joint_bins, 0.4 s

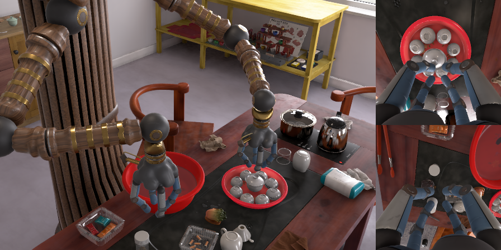R joints 89 62 -103 122 60 -95 -8, 489 -432 219, -1 0 -100, 74 68 0, 37, tips 0 -28 179, 28 0 179, 0 28 179, -28 0 179. L joints 28 62 -98 85 61 -80 84, 675 48 116, 1 0 -100, -93 -38 -1, 33, tips 0 26 178, 24 0 178, 0 -26 179, -24 0 178. Torso joints 480. Base. Camera 965 -1289 1108, -34 78 -52, 91 41 2

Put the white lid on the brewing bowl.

128 128 127 127 128 129 127 48 128 128 128 128 128 128 128 128 128 128 128 128 167 137 121 173 131 114 131 43 128 128 129 129 128 129 128 128 128 127 128 128 129 128 128 128
